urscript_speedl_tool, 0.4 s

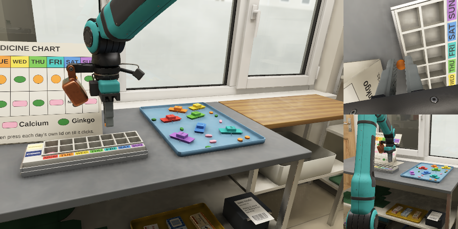R -163 256 640, 1 100 1, 38 1 -93, 15. Camera 331, 2 34 94, 100 -5 0

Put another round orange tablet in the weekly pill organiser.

speedl(in_tool([-0.179, 0.047, 0.030, 0.00, 0.00, 0.00]), a=5)
rq_move(229)
